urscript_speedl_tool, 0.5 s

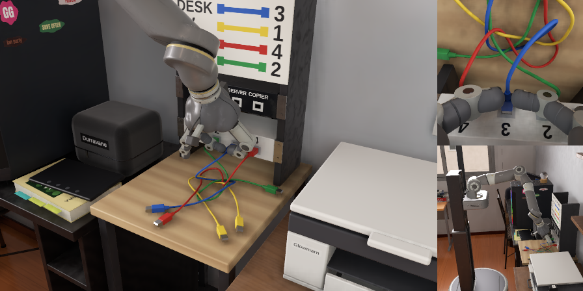R 19 415 830, 24 90 37, -87 2 50, 6, tips 0 -18 159, 30 95 176, 0 11 160, -30 95 177. Camera 495, 0 44 90, 100 0 0

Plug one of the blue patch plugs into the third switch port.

speedl(in_tool([-0.015, 0.001, 0.006, 0.00, -0.01, -0.27]), a=5)
rq_move(255)
set_thumb([0.000, 0.000, 0.000])
set_index([0.000, 0.000, 0.000])
set_middle([0.000, 0.000, 0.000])
set_ring([0.000, 0.000, 0.000])
